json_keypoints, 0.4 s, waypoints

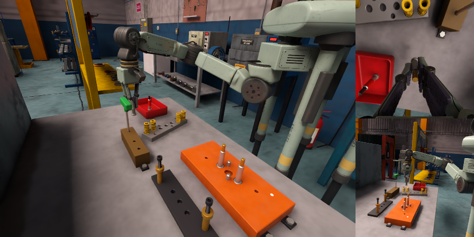R 739 103 93, 1 0 -100, 64 77 0, 12. Base. Camera 497 738 364, 8 -89 -45, -99 -10 3
{"arm": {"points": [738.2, 102.7, 213.2, 728.8, 90.2, 93.1, 749.4, 114.9, 93.3]}, "base": [0.0, 0.0, 0.000]}

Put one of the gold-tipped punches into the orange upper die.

{"arm": {"points": [627.8, 190.4, 260.9, 621.0, 183.3, 140.9, 634.9, 197.8, 140.9]}, "base": [0.0, -0.1, 0.000]}
